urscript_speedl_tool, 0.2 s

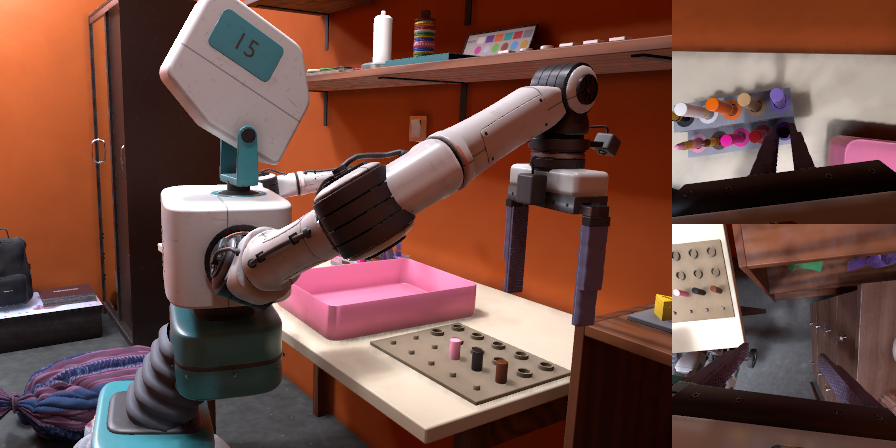R 271 217 721, 0 100 0, 30 0 -95, 128. L 158 390 1731, 25 94 23, 68 0 -74, 19. Base. Camera 463, 0 17 98, 100 -2 0

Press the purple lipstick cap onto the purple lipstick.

speedl(in_tool([0.000, 0.000, 0.000, 0.00, 0.00, 0.00]), a=5) # right
rq_move(0) # right
speedl(in_tool([0.000, -0.005, -0.001, 0.00, 0.00, 0.00]), a=5) # left
rq_move(186) # left
set_base([0.000, 0.000, 0.00])
